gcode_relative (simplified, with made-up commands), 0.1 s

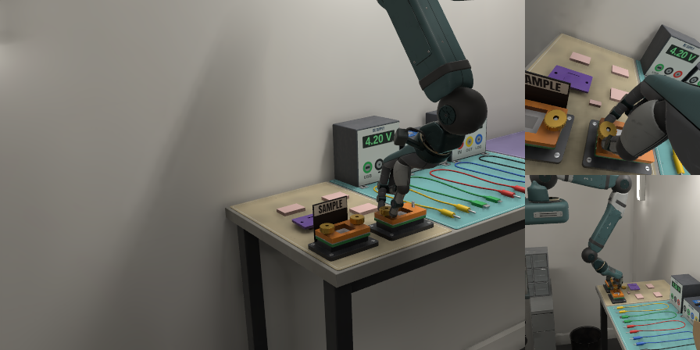R 383 30 52, 14 30 -94, 92 -40 1, 6, tips 6 32 123, 17 62 125, 7 45 62. Camera -325 759 430, 80 -52 -29, -56 -82 -8

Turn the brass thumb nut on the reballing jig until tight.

G91 G1 X0.0 Y0.0 Z0.0 A2.4 B-1.1 C-2.4 S0.0
M100 (thumb) 1.3 0.2 -0.1
